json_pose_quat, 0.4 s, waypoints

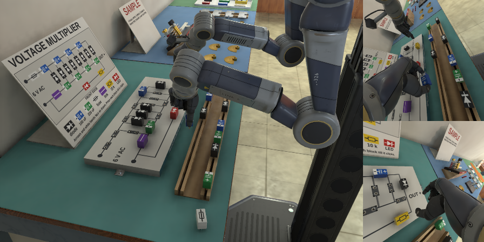R 440 -197 84, 1 0 -100, 67 -75 0, 29, tips 16 16 124, 15 78 125, 7 44 74, -10 40 65, -22 39 59. L 348 95 91, 0 0 -100, -29 96 0, 18, tips 15 -24 125, 15 -70 126, 7 -44 68, -10 -40 60, -21 -40 55. Base. Camera 199 811 583, 19 -80 -57, -97 -23 0
{"right": {"position": [0.440, -0.197, 0.084], "rotation": [0.001, -0.934, -0.356, -0.004], "gripper": 0.029, "thumb": [0.016, 0.016, 0.124], "index": [0.015, 0.078, 0.125], "middle": [0.007, 0.044, 0.074], "ring": [-0.010, 0.040, 0.065], "little": [-0.022, 0.039, 0.059]}, "left": {"position": [0.348, 0.095, 0.091], "rotation": [0.002, 0.147, -0.989, 0.001], "gripper": 0.018, "thumb": [0.015, -0.024, 0.125], "index": [0.015, -0.070, 0.126], "middle": [0.007, -0.044, 0.068], "ring": [-0.010, -0.040, 0.060], "little": [-0.021, -0.040, 0.055]}, "base": [0.000, 0.000, 0.000]}

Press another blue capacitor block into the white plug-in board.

{"right": {"position": [0.350, -0.255, 0.072], "rotation": [0.001, -0.997, -0.077, -0.002], "index": [0.016, 0.078, 0.125], "ring": [-0.010, 0.040, 0.066]}, "left": {"position": [0.403, 0.105, 0.095], "rotation": [0.000, 0.479, -0.878, 0.002], "gripper": 0.003, "thumb": [0.016, -0.039, 0.121], "index": [0.017, -0.055, 0.122], "middle": [0.007, -0.044, 0.064], "ring": [-0.010, -0.041, 0.057], "little": [-0.021, -0.041, 0.052]}}
